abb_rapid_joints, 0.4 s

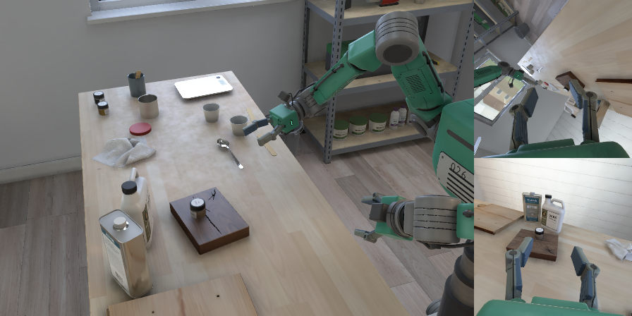R joints 147 -12 -38 129 -44 74 -135, 553 -400 186, 96 20 -22, 19 -98 -7, 67. L joints 141 33 47 100 1 -44 -11, 498 72 236, 3 -81 -59, 50 53 -69, 56. Torso joints 239. Camera 1002 718 902, -28 -79 -55, -94 35 -3
T_ROB_R: MoveAbsJ [147.0,-11.6,-38.4,128.8,-44.1,74.4,-134.9], vmax, fine, tool0;
T_ROB_R: g_MoveTo 66.6;
T_ROB_L: MoveAbsJ [141.2,32.8,47.0,99.7,0.6,-43.9,-10.9], vmax, fine, tool0;
T_ROB_L: g_MoveTo 56.3;
Set_torso [238.8];

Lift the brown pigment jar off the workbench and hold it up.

T_ROB_R: MoveAbsJ [145.3,-11.6,-35.4,125.0,-43.3,70.9,-135.1], vmax, fine, tool0;
T_ROB_L: MoveAbsJ [140.9,29.6,49.0,97.0,-6.1,-46.4,-20.1], vmax, fine, tool0;
